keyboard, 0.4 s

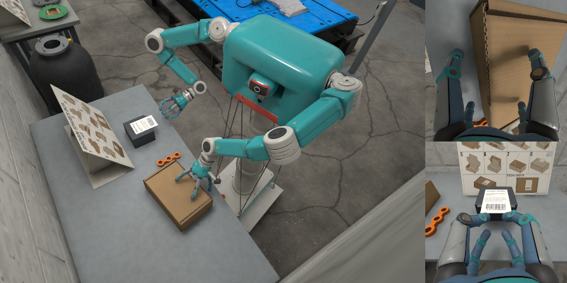R -192 1008 915, -79 33 -52, -20 67 72, 33, tips 0 -23 123, 23 0 123, 0 24 123, -23 0 123. L -31 1030 538, -35 89 -30, -1 -32 -95, 126, tips 0 73 123, 73 0 123, 0 -72 123, -73 0 123. Base. Camera 1953, 4 80 60, 100 -5 0

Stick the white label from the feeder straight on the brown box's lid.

R> a35 f19 s24 q1 L> r53 s7 i1 l1 x19 thumb 0 -12 0 index -13 0 0 middle 0 13 1 ring 12 0 0
